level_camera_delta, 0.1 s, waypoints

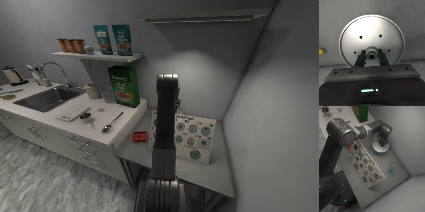R 127 595 786, 0 100 0, -95 0 32, 36. Base. Camera 720, 0 57 82, 100 0 0

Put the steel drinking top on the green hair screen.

R500504500500500501464 B500499501
